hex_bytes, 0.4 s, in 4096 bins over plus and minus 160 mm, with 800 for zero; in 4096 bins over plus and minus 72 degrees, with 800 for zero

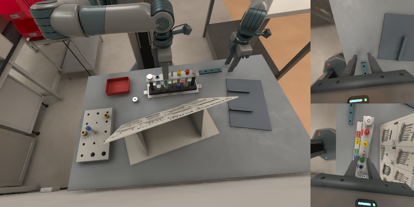R -8 513 421, 0 100 0, 7 0 -100, 34. L 337 632 537, 0 100 0, 7 0 -100, 42. Camera 659, -9 88 46, 99 10 0

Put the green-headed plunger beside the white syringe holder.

7F780080D8027FD800FF2800800800800800800AB1
